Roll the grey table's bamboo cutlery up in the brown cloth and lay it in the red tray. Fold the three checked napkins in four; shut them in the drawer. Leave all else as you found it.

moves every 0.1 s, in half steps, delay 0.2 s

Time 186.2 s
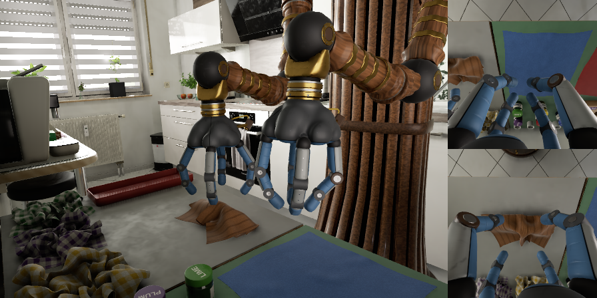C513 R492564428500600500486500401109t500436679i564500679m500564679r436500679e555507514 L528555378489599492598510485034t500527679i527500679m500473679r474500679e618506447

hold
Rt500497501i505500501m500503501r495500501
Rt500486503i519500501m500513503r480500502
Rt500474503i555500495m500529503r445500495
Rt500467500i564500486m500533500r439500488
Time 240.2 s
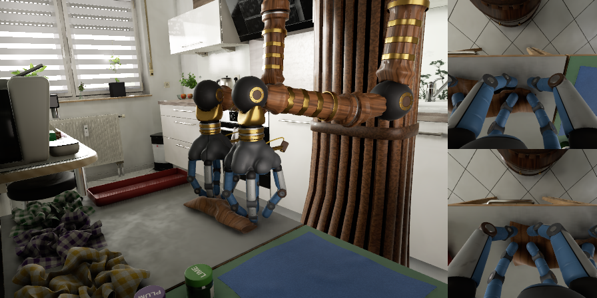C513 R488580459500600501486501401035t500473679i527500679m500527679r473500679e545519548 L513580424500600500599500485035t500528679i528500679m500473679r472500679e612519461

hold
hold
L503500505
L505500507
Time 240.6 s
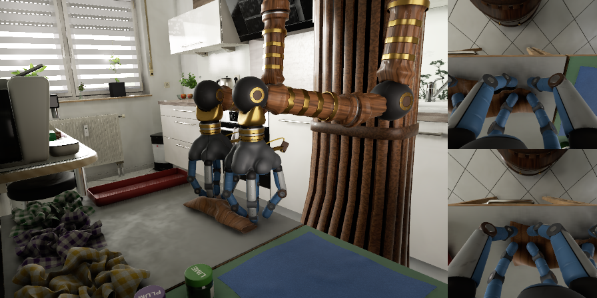C513 R488580458500600500485500401036t500473679i527500679m500528679r473500679e545519548 L513580424500600500599500485035t500528679i528500679m500473679r472500679e612519461

R502502502 L505502507
R502504502 L505502507
L505502507
L505502505
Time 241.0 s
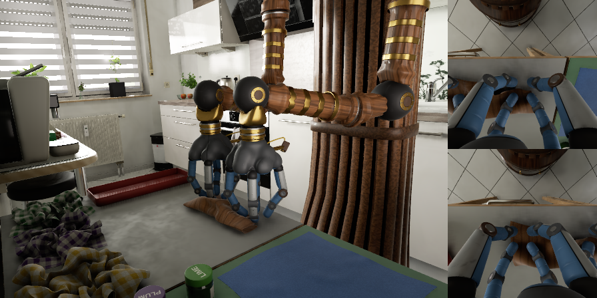C513 R488580458500600500485500401036t500473679i527500679m500528679r473500679e545519548 L514580425500600500599500485035t500528679i528500679m500473679r472500679e613520461

L503500505
hold
Rm500500501
hold
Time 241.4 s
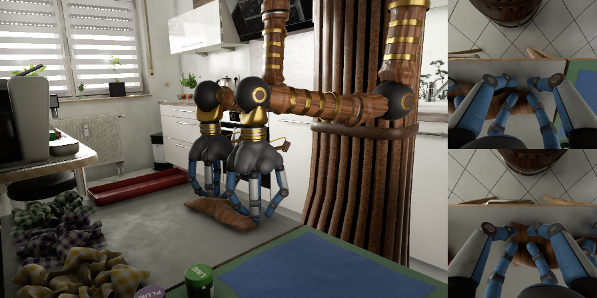C513 R488580458500600500485500401036t500473679i527500679m500528678r473500679e545519548 L515580425500600500599500485035t500528679i528500679m500473679r472500679e614520462

hold
R501504504 L502502502
R501506504 L502504502
R500506502m500501500
R500506502 L500502502
L500502502
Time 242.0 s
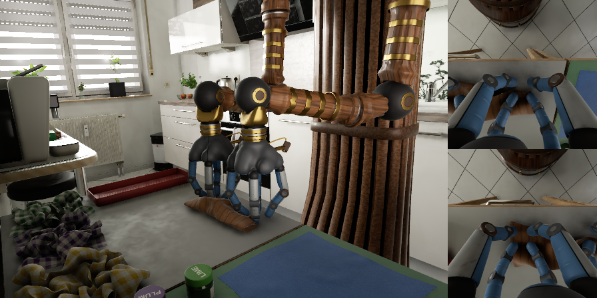C513 R488581459500600500486500401035t500473679i527500679m500527679r473500679e545519548 L515580425500600500599500485035t500528679i528500679m500473679r472500679e614520462

L500504502
R501506504m499502501
Rm499503501r499501500
hold
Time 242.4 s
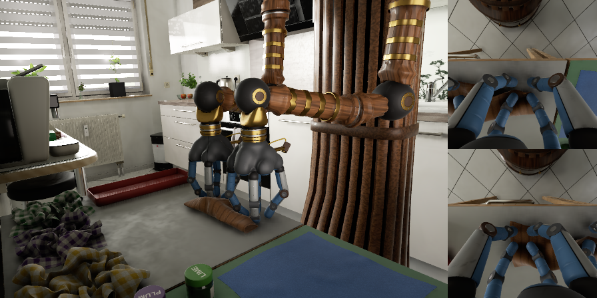C513 R488581458500600500485500401034t500473679i527500679m500526678r473500679e545519548 L515580425500600500599500485035t500528679i528500679m500473679r473500679e613520462

hold
Rt500502499i497500499m500499499r502500499 Lt500498499i497500499m500503499r503500499
Rt500505498i492500497m500493497r507500497 L502504502t500495498i492500497m500508497r507500497
Rt500509496i487500494m500488495r512500495 Lt500499500i498500499m500503499r502500499
Rt500508496i487500493m500487494r513500494 Lt500497499i495500498m500505498r504500498
Ri492500496m500492496r508500496 L500502502t500502502i503500502m500496502r497500502
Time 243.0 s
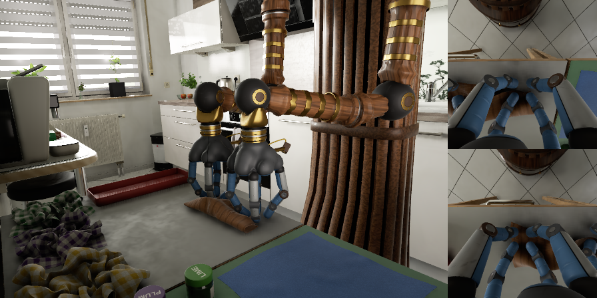C513 R488581459500600500485500401027t500476677i522500677m500523677r477500677e545519548 L515581425500600500599500485028t500525677i523500677m500477678r477500677e614520462

R502502502t500493504i511500505m500510505r491500505 Lt500502501
R502504502t500492504i511500506m500510506r490500506 Lt500501501i502500501m500499501r498500501
R502506502t500498501i503500502m500503502r497500502 L501504504t500496498i495500498m500506498r504500498
Rt500496502i503500502m500504502r496500502 Lt500499500i499500500m500501500r499500500
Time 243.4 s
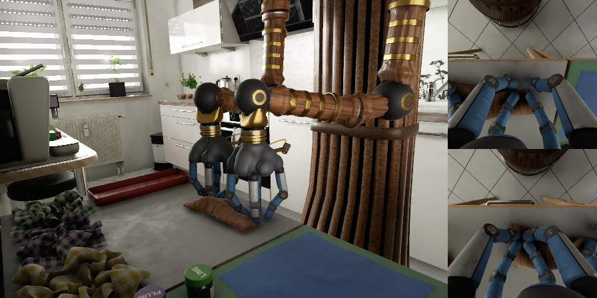C513 R488582459500600500485500401021t500479676i519500675m500519676r481500676e545519548 L515581425500600500599500485031t500526679i525500679m500475679r475500678e614520462

R499508504t500501500i497500499m500497499r503500499 Lt500497499i495500498m500505498r504500499
Rt500505498i491500496m500491496r509500496 Lt500493497i490500495m500509495r510500496
R501506504t500508496i488500493m500488493r513500493 Lt500489495i484500492m500515492r515500493
Ri490500495m500490495 L500502502t500503501i504500502m500496502r496500502
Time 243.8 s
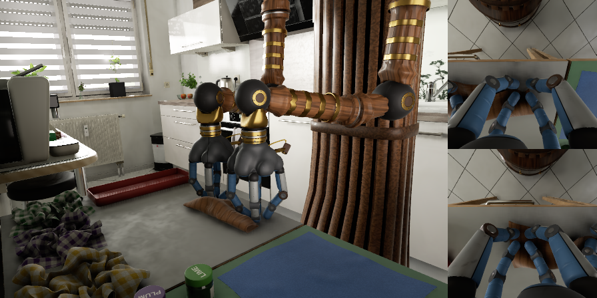C513 R488582458500600500486500401021t500479676i520500676m500519676r481500676e545519548 L515581426500600500599500485023t500523678i521500677m500480677r478500677e614520462

R502504502r506500497 L500502502t500502501i503500502m500498502r497500502
Rt500502500r503501499 Lt500505504i509500506m500491506r492500506
R500504502 L502502502t500500501i501500501m500499501r499500501
R500508502i496501498m500496498r504501498 L502504502t500495498i493500497m500507497r507500497
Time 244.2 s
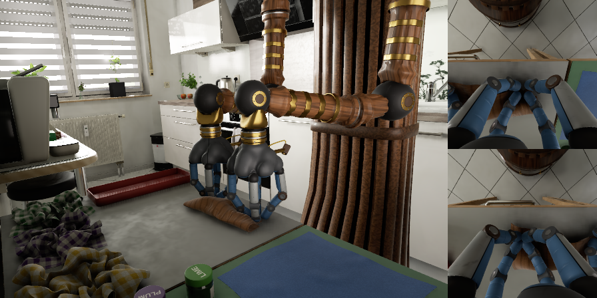C513 R488582459500600500485500401006t500485673i511499672m500511672r489499672e545519548 L515582425500600500599500485018t500520677i518500677m500482677r481500677e614520462

Rt500502500m500495498 Lt500502501i502500501m500496502r496500502
L500504502t500504502
Rm500496498 Lt500506503r492499504
Ri495501498m500495498r505500498 Lt500502501i500500501m500499500r498500501
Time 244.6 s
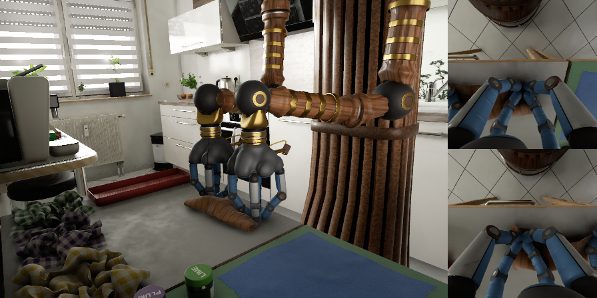C513 R488582459500600501485501401005t500487673i511499672m500511673r489500672e545519548 L515582425500600500599500485015t500518677i517500677m500483677r483500676e614520462

Rt500502500 Lt500496498i493500497m500507497r506500497
R502506502 Lt500492496i487500493m500513493r512500494
Ri494500497m500494496r506500497 Lt500491495i487500492m500513493r513500493
Rt500503499m500493497 Lt500494497i491500495m500510495r510500495
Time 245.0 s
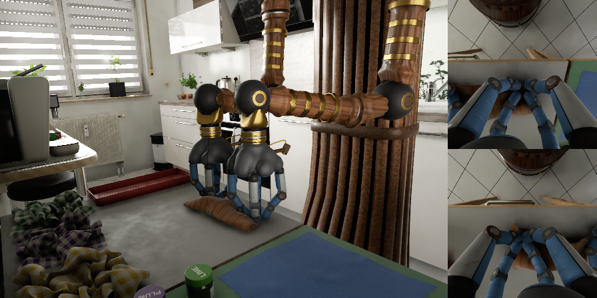C513 R488582459500600501485501401005t500487674i511500673m500511673r489500673e545519548 L515582425500600500599500485010t500517676i513500675m500487675r486500675e614520462

R502500502 Lt500496498
hold
Rt500504498i493501497m500493496r507501497 Lt500496498i493499496
Lr507499496
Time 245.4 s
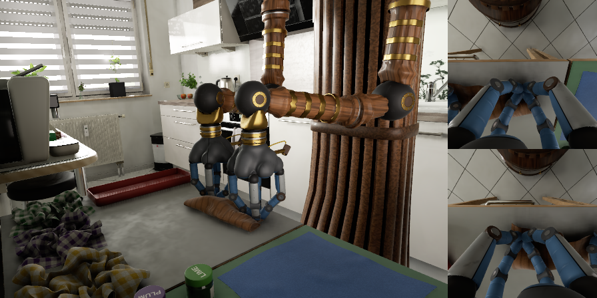C513 R488582458500600501486501401004t500487675i511499673m500511674r490499673e545519548 L515582425500600500599500485005t500514674i510501673m500489674r490501673e614520462

Lm500508495
Lt500496498
R499504504t500505498i493501496m500492496r507501496 Lt500506504i509499505m500491504r491499505
R499506504 Lt500504502i504499502m500497502r496499502
Lt500498499i496500498m500505498r504499498
R500508502i492501496r508500496 Lt500493496i487500493m500513493r512500493
Li489500494r511500494
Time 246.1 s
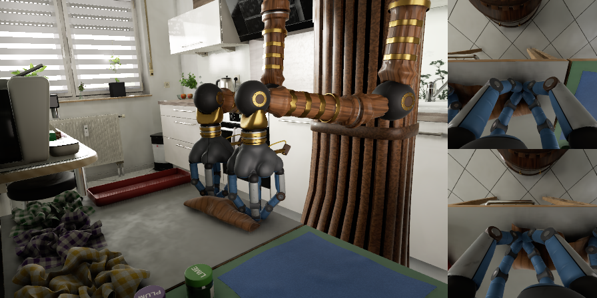C513 R488582459500600500485500401004t500488675i511499674m500511674r490500674e545519548 L515582425500600500599500485010t500516676i515500676m500486676r486500676e614520462

R502506502
Rm500491495 L500504502t500505504i507499505m501493505r493499505
Rt500505498r508500495 Lt500504502i504499502m501497502r496499502
L502506502t500499500i496499498m500504498r504499498
Lt500495497i490500494m500509495r509499495
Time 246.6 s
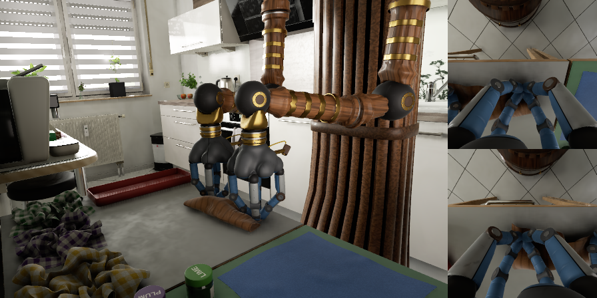C513 R488582458500600501485501401004t500488675i510500674m500511674r490500674e545519548 L515582425500600500599500485005t500514675i511501675m500489675r489501675e614520462

R500508502i491500495m500490495r509500495 Lt500493497i488500494m500511494r511499494
hold
L500504502i490499494
Rt500505497 Lm500510494
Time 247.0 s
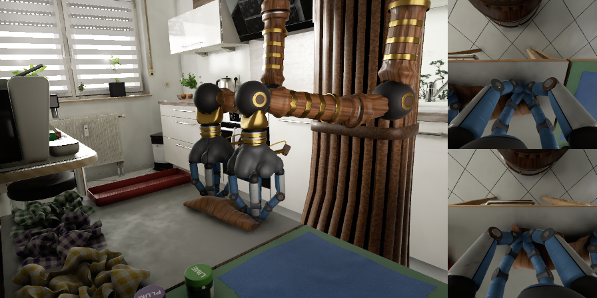C513 R488582458500600501485501401003t500488675i510499674m500511675r490500674e545519548 L515582425500600500599500485003t500512675i510501675m500490675r490501674e614520462

R502506502 Lt500504504i505499504m500494504r495499505
Lt500503502i502499502m500498502r497499502
Lt500498499i494500497m500506497r505499497
Lt500492496i486500492m500513493r512500493
R502508502 L502506502t500492496m500513493r512500493
L501504504
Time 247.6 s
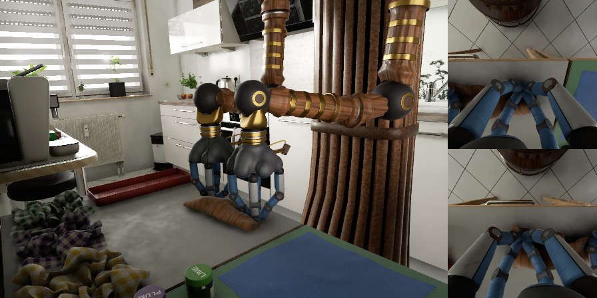C513 R488582458500600501485501401003t500488675i510499674m500511675r490500674e545519548 L515582425500600500599500485005t500514677i512500677m500489676r489500676e613520462

Lt500493496
R500500502 L500500502
hold
Li488499493m500512493
R501502504
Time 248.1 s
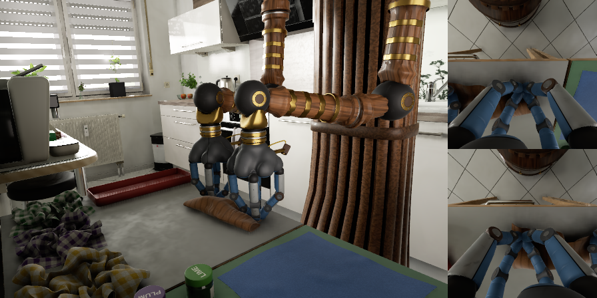C513 R488582458500600501485501401004t500487675i510499674m500511675r490499674e545519548 L515582425500600500599500485002t500512676i510501676m500490676r490501675e613520462

hold
L502502502t500501503i503499503m501497503r497499504
R502504502 Lt500502502i501499501m501499501r498499502
R502506502 Lt500503502i503500502m500496502r496499502
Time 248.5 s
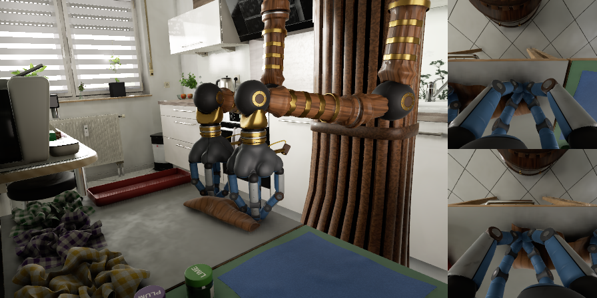C513 R488582458500600500485500401004t500487675i510499674m500511675r490499674e545519548 L515582425500600500599500485003t500512676i510500676m500490676r490501676e613520462

R502508502 Lt500499500i499500500m500501500r501500500
Lt500495498i492500496m500507497r507500497
Lt500490495i486500492m500513493r513500493
Lt500489494i484500490m500516491r515500491
R502506502 Lt500490494r515500491
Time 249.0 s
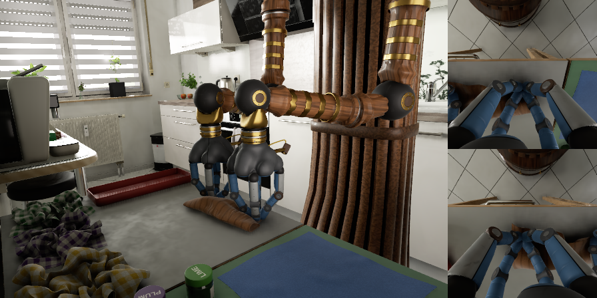C513 R488582458500600501485500401003t500488675i510499674m500511675r490500674e545519548 L515581425500600500599500485003t500512678i511500678m500489677r489500677e613520462

R500500502 L502500502t500490494i485500491
Lm500514491
hold
hold
hold
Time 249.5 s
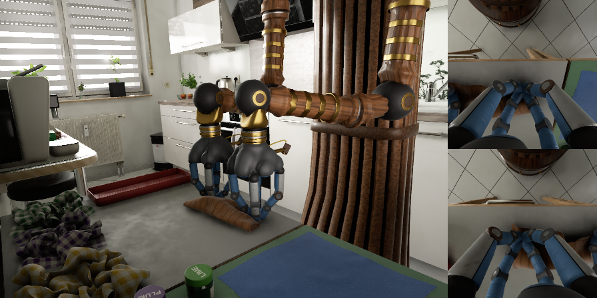C513 R488582458500600500485500401004t500487675i510499674m500511675r490499674e545519548 L515581425500600500599500485001t500511677i510500677m500490677r490500677e614520462

Lt500501501i502500502m500498502r498500502
R502502502 L500502502t500498501i498500502m500502502r501500502
Lt500497501r502500501
Lt500494500i494500500m500505500r505499500
Lt500492499i492499501m500508501r507499501
R500504502 Lt500491498i491499499r508499500
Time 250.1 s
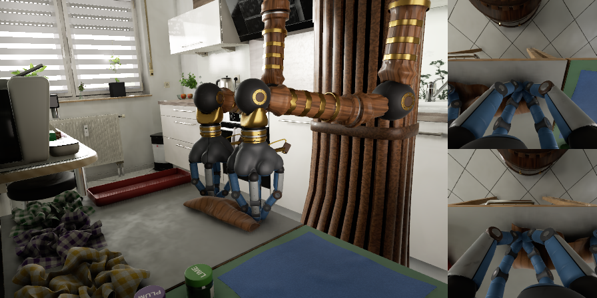C513 R488582458500600500485500401004t500487675i510499674m500511675r490499674e545519548 L515581425500600500599500485003t500512681i511501681m500489680r488501680e613520462

R500506502 L502508502t500489498i491499498m500509498r511499498
R500508502 Lt500487493i484499493m501515493r516499493
L501508504t500482489i476499488m500523488r523499488
Lt500478487i471499484m500528485r528499485
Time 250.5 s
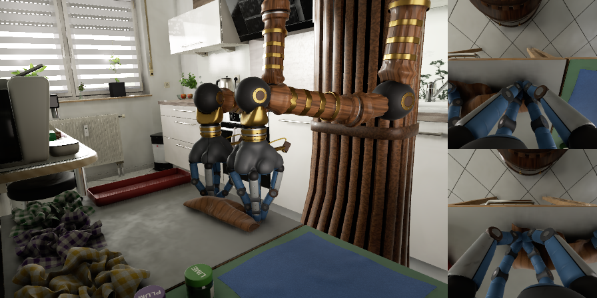C513 R488582458500600500485500401003t500488675i510499674m500511675r490499674e545519548 L515580425500600500599500485002t500512684i510501684m500490684r489501684e613520462

hold
Lt500479488
R501506504
hold
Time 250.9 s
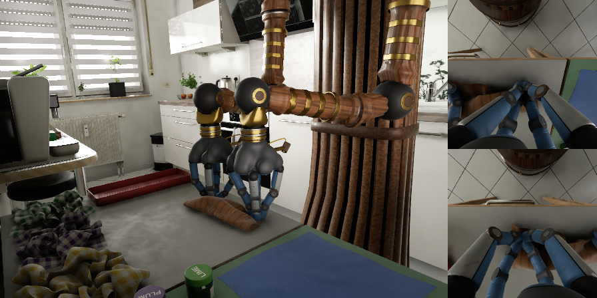C513 R488582458500600501485501401003t500488675i510499674m500511675r490500674e545519548 L515580425500600500599500485001t500512683i509501683m500492683r491502683e613520462

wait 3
R502508502
hold
hold
R501504504 L502504502
R501502504 L502502502
R501496504 L502498502
R501490504 L501494504
R501484504t500506497 L501490504
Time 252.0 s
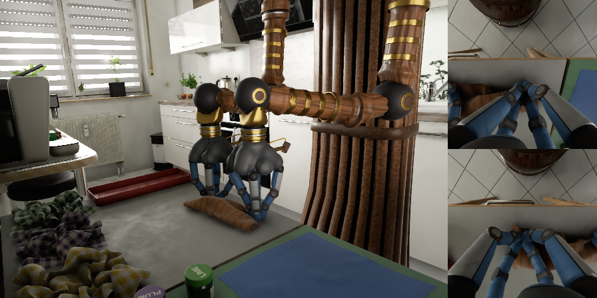C513 R488582458500600501485501401004t500488675i510499674m500511675r490499674e545519548 L515580425500600500599500485001t500512683i509501683m500492683r491502683e613520462

R503482505 L501488504
R503486503t500499503i503501504m500502504r497501504 L500490502
hold
R500500502t500501502i501501503m500500503r499500503
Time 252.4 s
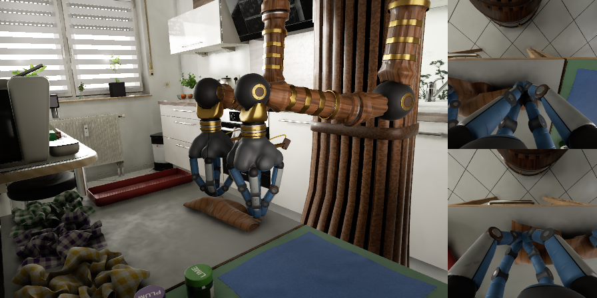C513 R488578459500600500485500401004t500487676i511499675m500511675r490499675e545519548 L515578425500600500599500485001t500512683i509501683m500492683r491502683e613520462

R502500502t500504500i497500501m500496500r503500501 L502500502
R502500502t500505500i496500500m500494499r504500500 Lt500493496i494499498m500506498r506498498
Rt500505500i495500500m500493499r505500500 Lt500495496i498499496m500502496r503499496
Rt500506499i494500499r506500499 Li498500496m500502496
